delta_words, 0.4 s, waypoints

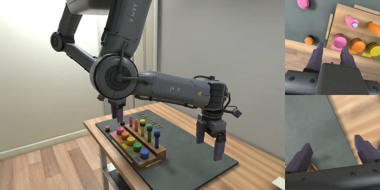R 233 401 581, 2 100 1, 29 0 -96, 94. L -129 416 863, 0 100 0, 60 0 -80, 41. Base. Camera 527, 0 32 95, 100 1 0

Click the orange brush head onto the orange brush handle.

R right 0 tipaway 0 L left 64 down 48 away 40 cw 5 B500500500
